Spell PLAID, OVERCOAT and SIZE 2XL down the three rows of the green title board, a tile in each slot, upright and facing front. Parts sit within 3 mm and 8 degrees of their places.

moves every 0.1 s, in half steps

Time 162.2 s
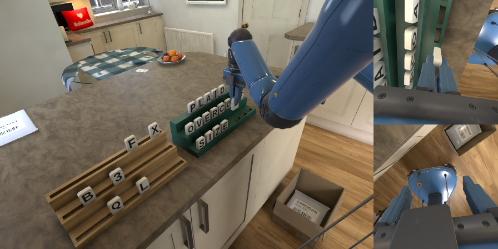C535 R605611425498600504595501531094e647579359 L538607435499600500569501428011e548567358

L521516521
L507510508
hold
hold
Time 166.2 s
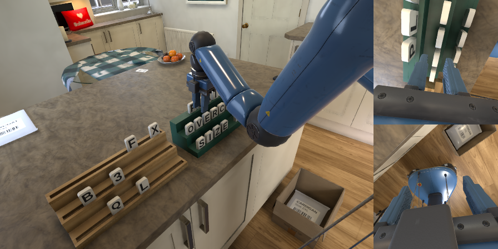C535 R605611424497600504595501531094e647579359 L498601416493599509569511428030e536572345

L392472445
L394474444501500504500
L394474444501500504500
L404480449
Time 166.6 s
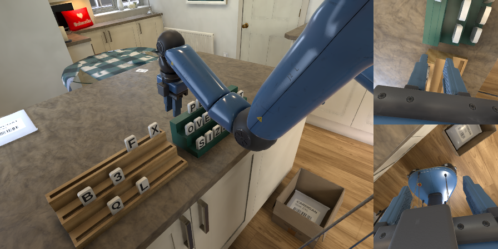C535 R605611424497600504595501531094e647579359 L474595404490599511568515429030e527571342

L419490457
L441500470498500499500
L467508481494500493500
L485508492492500494500
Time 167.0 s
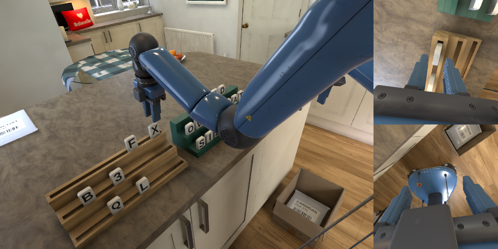C535 R605611424497600504595501531094e647579359 L461595396492599509569512428030e520568342

L495504497
hold
L502500499
hold
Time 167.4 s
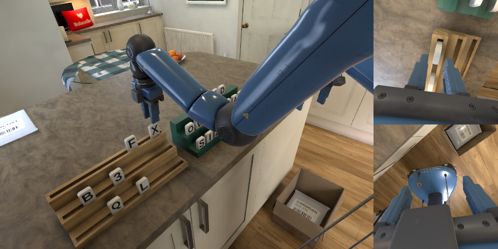C535 R605611425498600504595501531094e647579359 L460595396493600507569510428030e519567342

L500504500499500498500
L500514500494500493500
L500528500491498492500
L500540500491500492500
